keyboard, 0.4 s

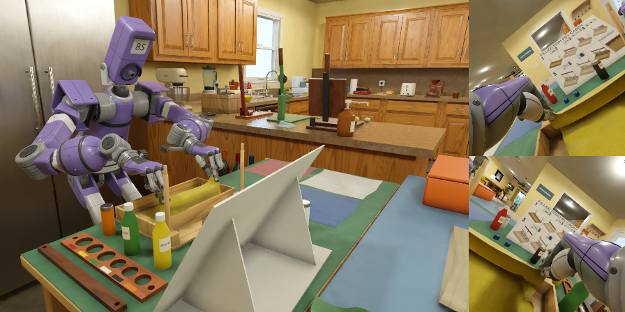R -190 331 782, 40 86 -31, 68 -50 -53, 0, tips 15 40 125, 24 49 125, 7 50 126, -10 43 56. L -57 331 954, 40 86 -31, -69 50 53, 0, tips 17 -40 126, 20 -51 126, 7 -45 63, -10 -43 55. Base. Camera 424, 0 26 97, 100 -1 0

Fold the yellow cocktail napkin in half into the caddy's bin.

R> a18 f9 w14 i1 j1 L> a17 f8 w13 i1 j1
